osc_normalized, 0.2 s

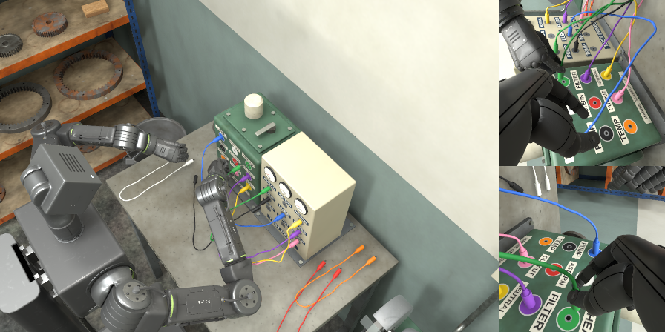R 541 57 216, 78 1 -63, -1 100 0, 0, tips 13 32 104, 14 47 106, 6 38 53, -8 35 47, -18 35 43. L 460 209 222, 68 22 -70, -31 95 0, 9, tips 12 -24 104, 13 -55 105, 5 -36 62, -8 -34 56, -18 -33 50. Base. Camera 74 -689 1464, 35 47 -81, 80 -60 -1

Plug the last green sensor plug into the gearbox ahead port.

[0.009, 0.012, -0.003, 0.000, 0.000, 0.000, 1.00, 0.000, 0.000, 0.000, 0.000, 0.000, 0.000, 0.000, 0.000, 0.000, 0.000, 0.000, 0.000, 0.000, 0.000, 0.000, 0.000, 0.000, 0.000, 0.000, 0.000, 0.000, 0.77, 0.000, 0.000, 0.000, 0.000, 0.000, 0.000, 0.000, 0.000, 0.000, 0.000, 0.000, 0.000, 0.000, 0.000, 0.000, 0.000, 0.000, 0.000]
